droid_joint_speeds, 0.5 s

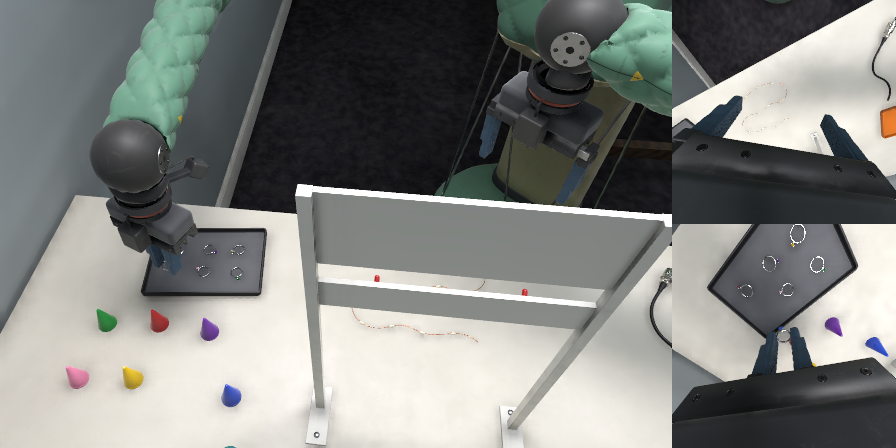R joints 87 25 -90 65 -94 84 -156, 1004 -135 81, 6 2 -100, -29 96 0, 19. L joints 91 53 -80 126 96 -98 74, 613 189 223, 0 0 -100, 0 100 0, 110. Torso joints 599. Camera 1144 363 746, -43 -44 -79, -70 71 -1

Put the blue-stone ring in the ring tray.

[-0.07, 0.07, -0.02, 0.04, -0.04, -0.08, 0.00, 0.88, 0.00, 0.00, 0.00, 0.00, 0.00, 0.00, 0.00, 0.00, 0.000]
